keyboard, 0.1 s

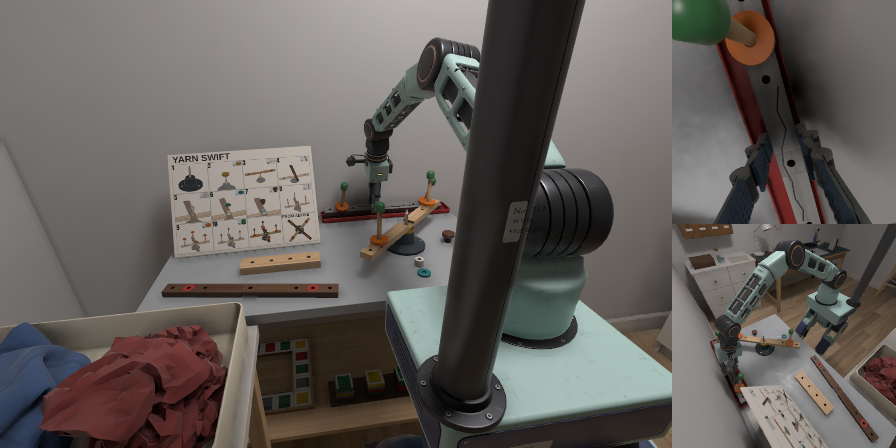R 118 441 1066, 0 96 28, -13 -27 95, 33. Base. Camera 487, -1 44 90, 100 3 0

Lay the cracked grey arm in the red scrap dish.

> f2 x33
